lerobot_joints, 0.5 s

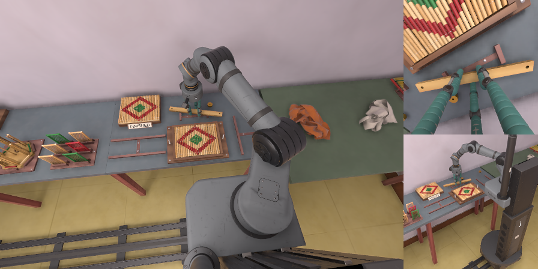R joints 24 -50 74 64 -17 51 2, 618 132 24, -1 -5 -100, -24 97 -5, 39. Torso joints 781. Base. Head -6 61. Camera 5 162 862, 48 -5 -87, -11 -99 0
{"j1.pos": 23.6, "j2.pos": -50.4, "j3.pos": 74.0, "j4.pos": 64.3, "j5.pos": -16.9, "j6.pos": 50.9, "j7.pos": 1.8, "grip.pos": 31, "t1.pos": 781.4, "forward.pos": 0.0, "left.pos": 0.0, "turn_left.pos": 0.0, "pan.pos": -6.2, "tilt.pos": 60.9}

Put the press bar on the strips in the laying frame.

{"j1.pos": 25.8, "j2.pos": -53.0, "j3.pos": 67.5, "j4.pos": 68.9, "j5.pos": -16.7, "j6.pos": 52.6, "j7.pos": 0.4, "grip.pos": 27, "t1.pos": 781.5, "forward.pos": 0.0, "left.pos": 0.1, "turn_left.pos": 0.0, "pan.pos": -6.2, "tilt.pos": 60.9}
